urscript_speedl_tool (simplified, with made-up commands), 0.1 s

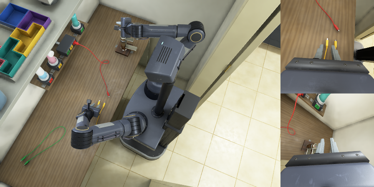R -103 1127 872, -52 60 61, 2 -70 71, 20. L -266 1466 455, 18 76 62, 96 0 -28, 27. Base. Camera 1526, 3 94 35, 100 -3 0

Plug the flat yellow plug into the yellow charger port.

right: speedl(in_tool([0.000, 0.000, 0.000, 0.00, 0.00, 0.00]), a=5)
right: rq_move(209)
left: speedl(in_tool([-0.001, -0.002, 0.017, 0.00, 0.00, 0.00]), a=5)
left: rq_move(193)
set_base([0.000, 0.000, 0.00])
